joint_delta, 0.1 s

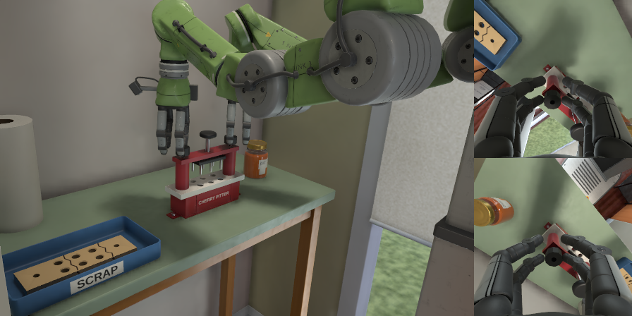R joints -25 -16 71 58 119 149 11, 450 -23 969, 0 0 -100, -70 72 0, 26, tips 18 -22 146, 18 20 145, -18 23 147, -18 -23 146. L joints -7 -23 82 50 126 141 -93, 477 146 969, 0 0 -100, 70 -71 0, 25, tips 18 22 146, 18 -19 146, -18 -23 146, -18 23 146. Torso joints 777. Base. Camera -201 660 1246, 65 -68 -33, -71 -70 6

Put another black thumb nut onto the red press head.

R510491547439538451229510t500496501i500505501m500503500r500497500 L504495457572462549759510t500504501i500494502m500496501r500504501 B500500500
